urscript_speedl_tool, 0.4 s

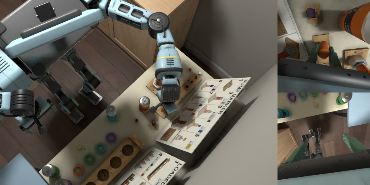R -336 1047 273, 0 100 0, -67 0 -74, 110. L 167 1287 401, 0 100 -1, -43 1 90, 29. Base. Camera 1328, 3 94 35, 100 -3 0

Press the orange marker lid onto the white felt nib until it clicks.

speedl(in_tool([0.000, 0.000, 0.000, 0.00, 0.00, 0.00]), a=5) # right
rq_move(0) # right
speedl(in_tool([-0.002, 0.002, -0.042, 0.00, 0.00, 0.00]), a=5) # left
rq_move(214) # left
set_base([0.000, 0.000, 0.000])
